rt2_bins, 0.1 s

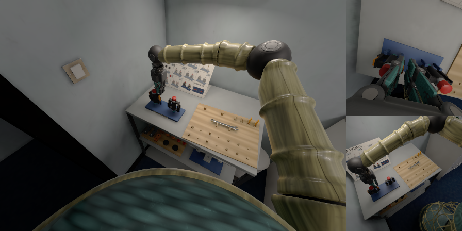R 749 265 147, -1 -1 -100, -25 -97 1, 13. Camera 125 19 682, 62 16 -76, 25 -97 0

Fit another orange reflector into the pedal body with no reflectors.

0 128 126 139 128 128 128 225
